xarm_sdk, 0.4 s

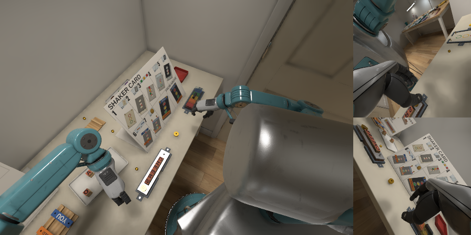R 448 -203 893, 18 -1 -98, 68 72 12, 22, tips 15 21 125, 15 73 126, 6 44 74. L 324 242 943, -5 3 -100, 98 18 -4, 34, tips 15 -22 124, 24 -71 125, 6 -71 125. Base. Camera 167 147 1528, 43 -33 -84, -55 -83 4
right.set_servo_cartesian([448.0, -203.3, 892.9, 173.1, 7.8, 135.5])
right.set_gripper_position(193)
right.move_thumb(15.0, 21.2, 124.6)
right.move_index(15.3, 72.5, 125.5)
right.move_middle(6.3, 43.5, 74.5)
left.set_servo_cartesian([324.3, 242.0, 943.1, -177.4, -2.2, 100.0])
left.set_gripper_position(297)
left.move_thumb(15.1, -22.4, 123.8)
left.move_index(23.6, -70.7, 125.4)
left.move_middle(6.4, -71.2, 125.0)
base.move(0.0, 0.0, 0.0)

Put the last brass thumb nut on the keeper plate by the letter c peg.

right.set_servo_cartesian([448.9, -103.0, 871.4, 179.3, 0.9, 148.4])
right.set_gripper_position(203)
right.move_thumb(14.8, 21.0, 124.7)
right.move_index(15.1, 73.2, 125.6)
right.move_middle(6.3, 43.6, 73.7)
left.set_servo_cartesian([324.4, 242.3, 943.0, -177.4, -2.2, 100.0])
left.set_gripper_position(299)
left.move_thumb(15.2, -22.1, 123.9)
left.move_middle(6.2, -72.0, 125.1)
